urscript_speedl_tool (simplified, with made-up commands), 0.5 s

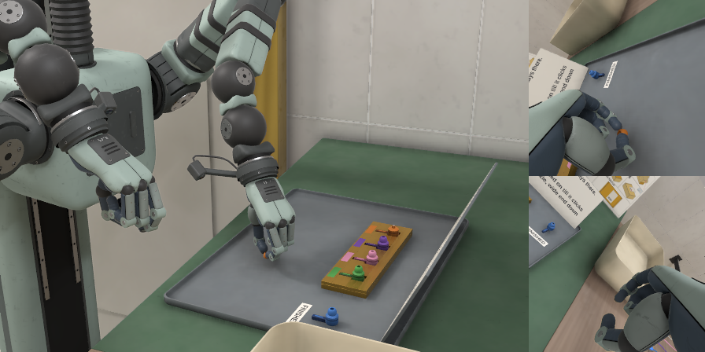R -157 375 788, 1 100 0, 83 -1 -55, 10, tips 14 23 90, 14 56 92, 6 36 62, -8 34 55. L 0 526 1010, 0 100 0, -47 0 88, 1, tips 14 -29 90, 15 -49 91, 5 -36 59, -8 -34 53. Base. Camera 549, 0 36 93, 100 1 0

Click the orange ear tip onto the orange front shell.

right: speedl(in_tool([0.000, 0.000, 0.000, 0.00, 0.00, 0.00]), a=5)
right: rq_move(222)
right: set_thumb([0.000, 0.000, 0.000])
right: set_index([0.000, 0.000, 0.000])
right: set_middle([0.000, 0.000, 0.000])
right: set_ring([0.000, 0.000, 0.000])
left: speedl(in_tool([-0.222, -0.021, -0.024, -0.01, 0.01, -0.22]), a=5)
left: rq_move(255)
left: set_thumb([0.000, 0.000, 0.000])
left: set_index([0.000, 0.000, 0.000])
left: set_middle([0.000, 0.000, 0.000])
left: set_ring([0.000, 0.000, 0.000])
set_base([0.000, 0.000, 0.000])
